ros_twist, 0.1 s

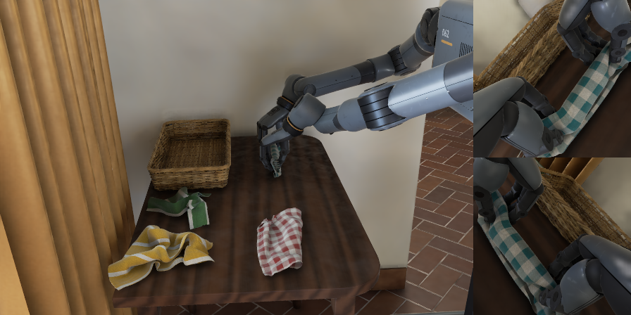R 513 -421 36, 1 0 -100, 94 33 1, 9, tips 18 32 124, 25 60 126, 6 54 124, -13 49 121. L 516 -283 34, 1 0 -100, -92 39 -1, 1, tips 17 -36 123, 24 -56 125, 6 -53 124, -13 -49 121. Base. Camera 647 1064 648, -1 -92 -40, -100 3 -4

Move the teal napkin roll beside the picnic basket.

right_twist: {linear: {x: 0.042, y: -0.001, z: -0.016}, angular: {x: 0.00, y: 0.00, z: 0.00}}
right_gripper: {position: 0.000}
right_thumb: {thumb_x: 0.000, thumb_y: 0.000, thumb_z: 0.000}
right_index: {index_x: 0.000, index_y: 0.000, index_z: 0.000}
right_middle: {middle_x: 0.000, middle_y: 0.000, middle_z: 0.000}
right_ring: {ring_x: 0.000, ring_y: 0.000, ring_z: 0.000}
left_twist: {linear: {x: 0.038, y: 0.001, z: -0.013}, angular: {x: 0.00, y: 0.00, z: 0.05}}
left_gripper: {position: 0.000}
left_thumb: {thumb_x: 0.000, thumb_y: 0.000, thumb_z: 0.000}
left_index: {index_x: 0.000, index_y: 0.000, index_z: 0.000}
left_middle: {middle_x: 0.000, middle_y: 0.000, middle_z: 0.000}
left_ring: {ring_x: 0.000, ring_y: 0.000, ring_z: 0.000}
cmd_vel: {linear: {x: 0.000, y: 0.000}, angular: {z: 0.00}}
